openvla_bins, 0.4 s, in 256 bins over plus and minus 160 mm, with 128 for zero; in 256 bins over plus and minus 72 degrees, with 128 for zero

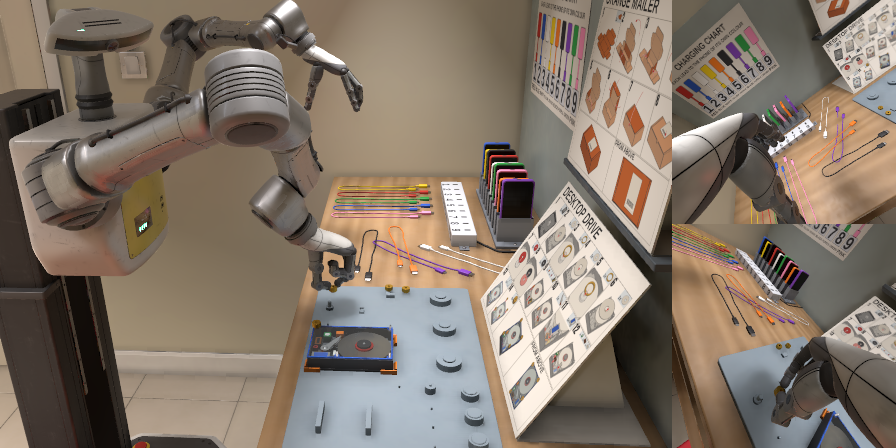R -6 124 1257, 5 92 39, 90 -21 38, 0, tips 18 39 122, 19 63 124, 7 48 72, -11 45 64. L -10 -292 1566, 3 93 38, -100 -1 9, 104, tips 9 10 133, 25 -112 135, 6 -113 135, -11 -113 131. Base. Camera 662, -2 -92 -38

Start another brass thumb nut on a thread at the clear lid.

131 156 58 128 125 127 0 128 131 127 128 126 126 128 128 125 128 129 126 128 128 128 128 128 128 255 128 128 128 128 128 128 128 128 128 128 128 128 128 128 128
